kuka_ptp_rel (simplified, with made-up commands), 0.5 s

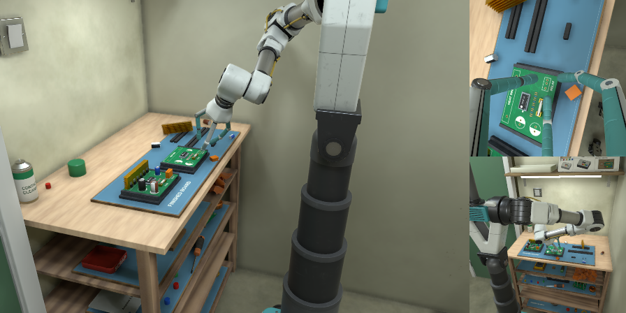R joints 65 58 -119 136 16 -92 -64, 418 -282 69, 42 -34 -84, -82 25 -51, 37, tips 0 -25 199, 22 12 199, -22 12 199. Torso joints 481. Base. Camera 17 828 567, 23 -88 -42, -96 -27 3

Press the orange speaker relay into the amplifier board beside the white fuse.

PTP_REL {A1 -18.53, A2 -8.50, A3 -0.26, A4 -11.80, A5 -26.02, A6 -15.85, A7 16.67}
GRIP(38.2)
SET_middle({middle_x 0.6, middle_y 1.2, middle_z 0.1})
